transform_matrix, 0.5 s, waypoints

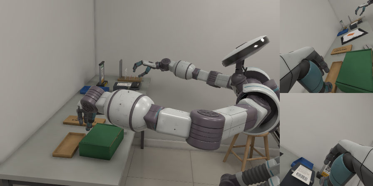R 960 -686 167, 68 18 -71, 69 18 70, 41, tips 21 27 153, 29 89 154, 6 88 154. L 829 452 203, 20 -19 -96, -71 65 -28, 30, tips 21 -33 153, 30 -83 155, 6 -83 154. Base. Camera 229 1531 764, 29 -90 -32, -95 -31 3
right matrix: -0.254 0.690 0.678 0.960 0.967 0.176 0.183 -0.686 0.007 0.702 -0.712 0.167; gripper: 0.041; thumb: 0.021 0.027 0.153; index: 0.029 0.089 0.154; middle: 0.006 0.088 0.154
left matrix: -0.677 -0.708 0.200 0.829 -0.736 0.649 -0.192 0.452 0.006 -0.277 -0.961 0.203; gripper: 0.030; thumb: 0.021 -0.033 0.153; index: 0.030 -0.083 0.155; middle: 0.006 -0.083 0.154
base: 0.000 0.000 0.000

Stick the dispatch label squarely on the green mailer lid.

right matrix: -0.251 0.699 0.669 0.955 0.968 0.175 0.180 -0.656 0.009 0.693 -0.721 0.132; gripper: 0.038; thumb: 0.021 0.031 0.153; middle: 0.007 0.088 0.154
left matrix: -0.684 -0.703 0.195 0.829 -0.729 0.656 -0.195 0.452 0.009 -0.276 -0.961 0.203; index: 0.030 -0.083 0.154; middle: 0.006 -0.084 0.154
base: 0.000 0.000 0.001
